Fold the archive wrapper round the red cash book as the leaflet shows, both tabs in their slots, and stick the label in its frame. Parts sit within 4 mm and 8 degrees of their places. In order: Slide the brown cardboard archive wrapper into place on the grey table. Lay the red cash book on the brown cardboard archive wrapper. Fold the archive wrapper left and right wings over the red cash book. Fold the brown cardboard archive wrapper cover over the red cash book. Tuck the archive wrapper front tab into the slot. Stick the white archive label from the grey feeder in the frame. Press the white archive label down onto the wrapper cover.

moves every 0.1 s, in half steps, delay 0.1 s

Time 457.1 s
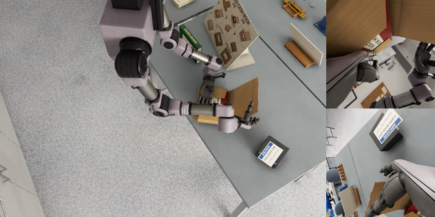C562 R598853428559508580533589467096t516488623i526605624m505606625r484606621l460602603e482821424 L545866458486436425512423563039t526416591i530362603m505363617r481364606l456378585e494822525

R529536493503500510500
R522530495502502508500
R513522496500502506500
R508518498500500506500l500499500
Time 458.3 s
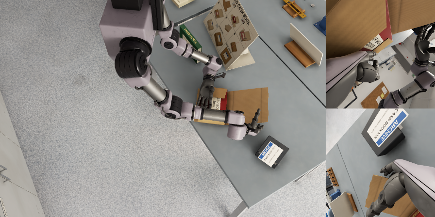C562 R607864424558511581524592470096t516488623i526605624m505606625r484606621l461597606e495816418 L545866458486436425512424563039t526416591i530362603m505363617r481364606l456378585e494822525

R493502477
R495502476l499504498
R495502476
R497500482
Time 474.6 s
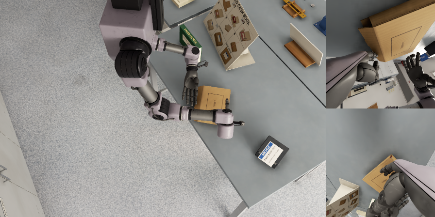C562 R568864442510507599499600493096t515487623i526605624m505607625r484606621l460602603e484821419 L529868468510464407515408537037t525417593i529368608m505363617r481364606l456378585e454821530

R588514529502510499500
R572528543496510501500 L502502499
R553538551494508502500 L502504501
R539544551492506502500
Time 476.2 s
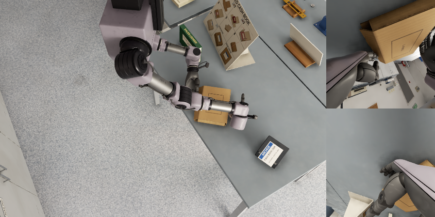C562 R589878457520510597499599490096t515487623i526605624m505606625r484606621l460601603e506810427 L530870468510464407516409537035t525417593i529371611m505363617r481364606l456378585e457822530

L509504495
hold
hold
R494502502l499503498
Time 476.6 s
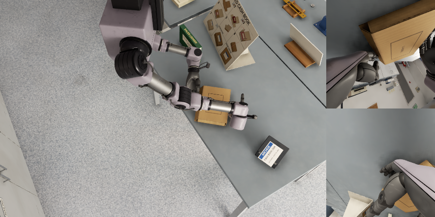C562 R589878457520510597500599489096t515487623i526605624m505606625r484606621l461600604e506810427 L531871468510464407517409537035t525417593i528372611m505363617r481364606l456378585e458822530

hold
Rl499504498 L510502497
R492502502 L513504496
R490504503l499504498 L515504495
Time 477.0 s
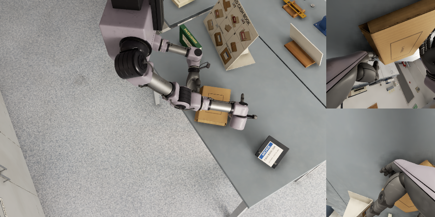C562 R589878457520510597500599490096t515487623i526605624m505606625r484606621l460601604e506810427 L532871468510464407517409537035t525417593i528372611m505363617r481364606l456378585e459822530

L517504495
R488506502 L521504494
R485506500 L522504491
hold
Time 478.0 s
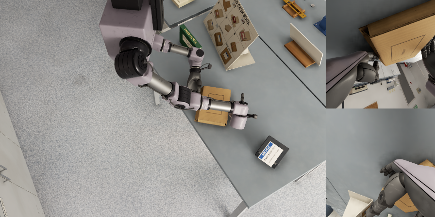C562 R589877457519511598501599489096t515487623i526605624m505606625r484606621l460603603e506810427 L533872468510466407521409536033t525417593i528376614m505363617r481364606l456378585e461823530

Rl499503499 L515486493
L515488495
Rl500501500 L515490495
hold
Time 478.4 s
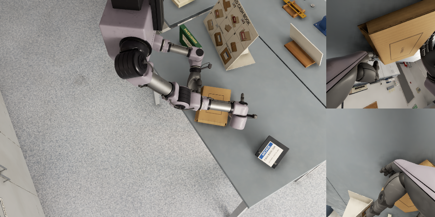C562 R589878457520511597501599489096t515487623i526605624m505606625r484606621l460602603e505811427 L533871467510465407521409536036t525417593i529370610m505363617r481364606l456378585e460823530

L514496498
hold
hold
L514494498
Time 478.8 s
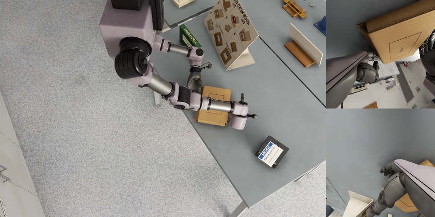C562 R589878457520511597501599489096t515487623i526605624m505606625r484606621l460602603e505811427 L533870467510465407521409537037t525417593i529369609m505363617r481364606l456378585e460823530

L516490497
L518488497
L518488499
hold
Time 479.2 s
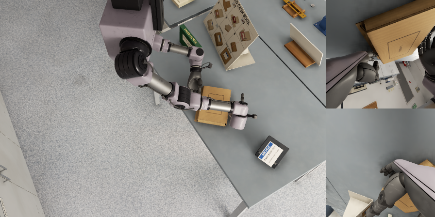C562 R589878457520511597501599489096t515487623i526605624m505606625r484606621l460602603e505811427 L534869467510464407520409537038t525417593i529365606m505363617r481364606l456378585e460823530

hold
Rl500501499
hold
Rl500501500
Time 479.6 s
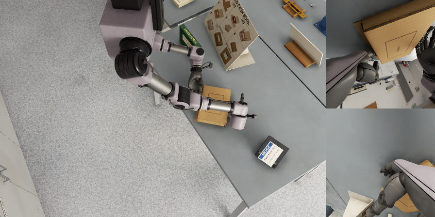C562 R589878457520511597500599489096t515487623i526605624m505606625r484606621l460601604e505811427 L534868467510464407519409537039t525417593i529363604m505363617r481364606l456378585e460823530

hold
hold
L510502499
Rl500502499 L510506499
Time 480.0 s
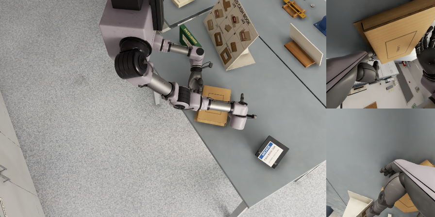C562 R589878457520511597500599489096t515487623i526605624m505606625r484606621l461600604e505811427 L534868467510464407519409537039t525417593i529363604m505363617r481364606l456378585e460823530

L510508497
Rl500502498 L510510497
L510510497
Rl500502499 L511510496
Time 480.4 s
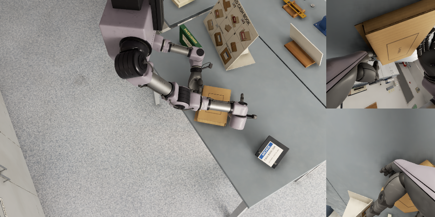C562 R589878457520511597501599489096t515487623i526605624m505606625r484606621l461600604e505811427 L534871467510465407519409536037t525417593i529368608m505363617r481364606l456378585e461823530

hold
Rl500500501
Rl500499500
Rl500501499
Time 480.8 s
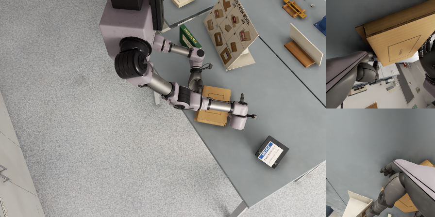C562 R589878457520511597501599489096t515487623i526605624m505606625r484606621l461600604e505811427 L534872467510465407519409536036t525417593i529370610m505363617r481364606l456378585e462823530

R493504504 L509498495t496517516i499512508m500518507r503525514l502508509
R502502501l499502498 L498496499t490554531i496537516m500536508r503534516l505524520
R514496498l499503498 L484490501i496539515m500535506r503533512l506525519
R518474484506502505500 L474484504i496534509m500524501r502520503l504520513
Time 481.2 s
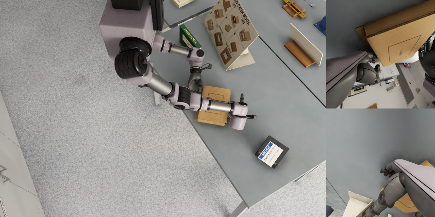C562 R589878457520510597500599489096t515487623i526605624m505606625r484606621l461598606e506810427 L534872467510465407518409536040t521435610i528379616m505382624r483386618l458387595e461823530

R517450468511502501500l499506497 L467482510500500494500i498517501m500511500r501512500
R506438458512500498500l499505497 L472462519504508493500i499511500m500508500r501510500l501504502
R493436458510500499500l499504498 L485440526510514491500i499510500m500509500r501510500l501504502
R468442457504500499500 L504432534515516487500i499511500m500510500r501511500l501507502
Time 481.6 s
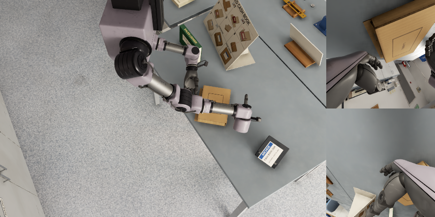C562 R592869451521505598499600495096t515488623i526605624m505606625r484606621l461601604e506810423 L528867469507466406514407535045t515471624i524416625m505407625r485408621l462406607e453821532

R438450456496500499500 L519436540519518488500i499511500m500511500r501511500l502509502
R423460459490500501500 L539452545522514489500i499511500m500511500r501511500l502510501
R420460458489498499500 L558464547526512488500i500504500m500511500r501511500l502510500
R421460459489498499500 L567472547528510487500i500504500m500511500r501511500l502510500
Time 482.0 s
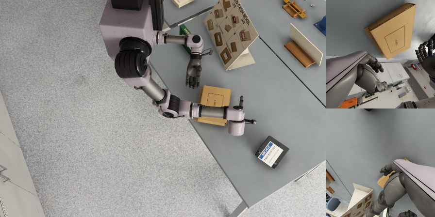C562 R581858442521508597499600492096t515488623i526605624m505606625r484606621l460602603e491818420 L531854478494480402509402520032t515471624i523429625m505420625r486422622l464417610e455821537

R420462458490498501500 L566474545528508487500i500503500m500511500r500505500l502509500
R418462458490498501500 L565474547528508487500t500496499m500500499r500505500l502510500
R420462458489500499500 L564474545528510487500t502483495i499509498m500501499
R420462458487500500500 L564472545529510487500t500501500i500501500m500503500l500499500
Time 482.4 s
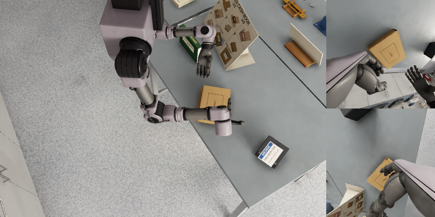C562 R563850433521517596499599483096t515488623i526605624m505606625r484606621l460602603e474823415 L545849488486501401501400498023t515471624i522434625m505432625r487432622l467429610e468823543

R426464462490498501500 L558476541528508489500t500497499i500503499m500504500l500500499
R453476477494498502500 L537484526517504493500t499510502i500496501m500499500l500502500
R483492493 Lm500501500
L501500502500500500500
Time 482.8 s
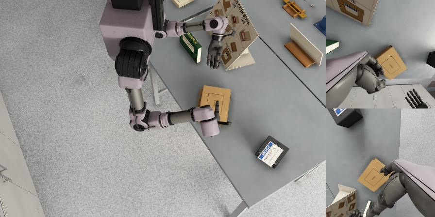C562 R549843425521525595498597475096t515488623i526605624m505606625r484606621l460602603e459823405 L556845496481521404492402480016t515466623i522437624m505433625r488434622l468432609e481823545

R500502500
hold
hold
B500500499
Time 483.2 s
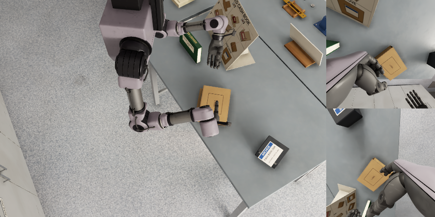C562 R549843425521524595498597476096t515488623i526605624m505606625r484606621l460602603e459822405 L556845497481521404492402480022t515471624i522435625m505434625r488434622l468434610e481823545

B500500494
B500500487
B500499480
B500499474
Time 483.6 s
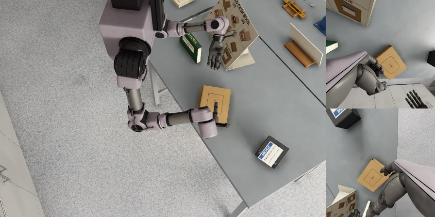C562 R547843423523524594497597476096t515488623i526605624m505606625r484606621l460602603e458822405 L557845494478521405492402481022t515471624i522435625m505434625r488434622l468434610e482823545

L499500498 B500499468
B500499462
B500498456
B500498450
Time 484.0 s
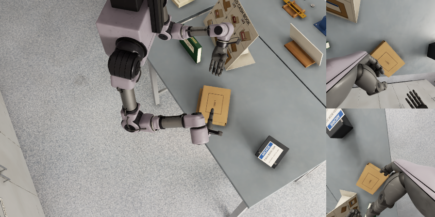C562 R541843413533524591495597476096t515488623i526605624m505606625r484606621l460602603e451822405 L557845483469521407490402482022t515471624i522435625m505434625r488434622l468434610e488823542

B500498446
B500498440
B500498436
B500498430
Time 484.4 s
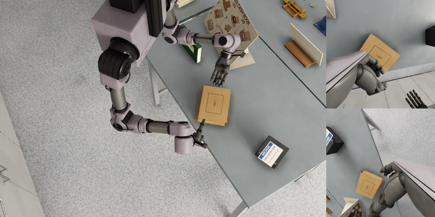C562 R528843399548524584491597477096t515488623i526605624m505606625r484606621l460602603e438822406 L557845465453521414487402484022t515471624i522435625m505434625r488434622l468434610e498823535

B500498428
B501498425
B501497423
B500497418
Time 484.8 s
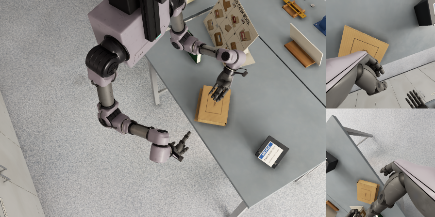C562 R509843385565524572486597480096t515488623i526605624m505606625r484606621l460602603e423822411 L551845443436521426484402487022t515471624i522435625m505434625r488434622l468434610e509823524

B500497417
B500497415
B500497417
B500498416
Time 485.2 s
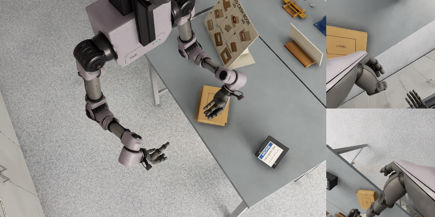C562 R484843374581524553481597484096t515488623i526605624m505606625r484606621l460602603e407822421 L539845419419521445481402491022t515471624i522435625m505434625r488434622l468434610e518823509

B500498414
B500497417
B500497417
B500497419
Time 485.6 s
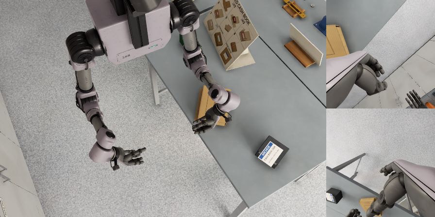C562 R456843370592524531478597489096t515488623i526605624m505606625r484606621l460602603e394822434 L521845400408521467479402497022t515471624i522435625m505434625r488434622l468434610e524823492

B500497423
B500498425
B500498429
B500498432
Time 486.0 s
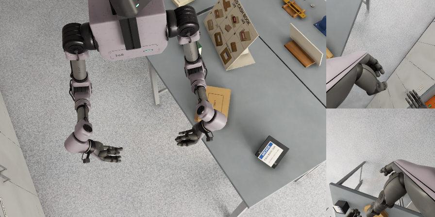C562 R430843372597524508476597495096t515488623i526605624m505606625r484606621l460602603e385822450 L500845386403521490479402501022t515471624i522435625m505434625r488434622l468434610e525823474

B500498436
B500498440
R500500500 B500498447
B500498452
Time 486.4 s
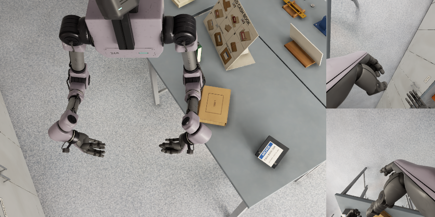C562 R411843378596524490476597499096t515488623i526605624m505606625r484606621l460602603e380822464 L482845379403521508480402505022t515471624i522435625m505434625r488434622l468434610e522823461

B501499457
B501499463
B500499469
B500499476
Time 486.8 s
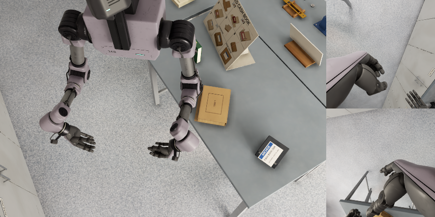C562 R398843384595524478476597502096t515488623i526605624m505606625r484606621l460602603e379822473 L470845376404521520480402508022t515471624i522435625m505434625r488434622l468434610e519823452

B500499481
B500500488
hold
hold
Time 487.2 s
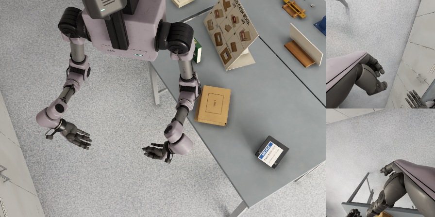C562 R394843387593524473476597503096t515488623i526605624m505606625r484606621l460602603e379822478 L464845375405521525481402509022t515471624i522435625m505434625r488434622l468434610e518823448

hold
hold
R498504488500498500500 L516506470484510495500
R498510473 L532512442469518488500
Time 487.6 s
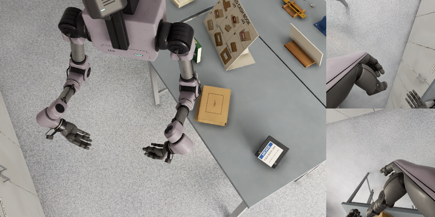C562 R394843387593524474476597504096t515488623i526605624m505606625r484606621l460602603e379822478 L465845375406521525481402510022t515471624i522435625m505434625r488434622l468434610e518823448

R500510465498496501500 L540512427464522486500
R499510469 L542512433464524484500
R499510471501496502500 L545512436465526481500
R501510470501496502500 L548512437467526481500
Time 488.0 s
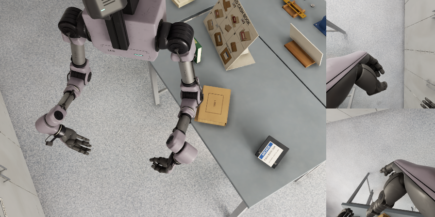C562 R394846380594524476476597502096t515488623i526605624m505606625r484606621l460602603e381823471 L474849360414539533475412540022t515471624i522435625m505434625r488434622l468434610e519822438

R503508470500496500500 L551510441469526480500
R502508472500496500500 L553510446472526477500
R504506472500494500500 L557510447474528477500
R505506469501494502500 L558508451476528476500
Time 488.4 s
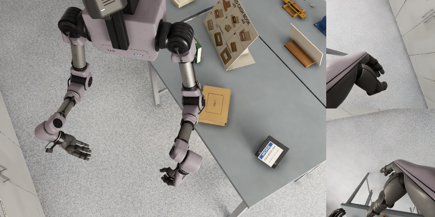C562 R394848374595524480475597502096t515488623i526605624m505606625r484606621l460602603e383822463 L486852348429559539474427563022t515471624i522435625m505434625r488434622l468434610e521819428

R506506471501494502500 L562510458478530475500
R506504473500494500500 L565512461480530475500
R508504472500494500500 L567512467484530474500
R511502474500494500500 L571514472487532471500
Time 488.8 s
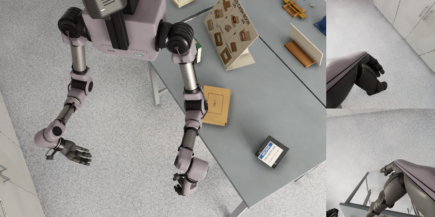C562 R395849368596525484475597501096t515488623i526605624m505606625r484606621l460602603e385820454 L501855339451576542478442579022t515471624i522435625m505434625r488434622l468434610e523816420

R511500474500494500500 L575516477491534469500
R511502474500492500500 L574516483493534471500
R511500474500492500500 L579520491496534472500
R513498475500492500500 L580520496499534471500
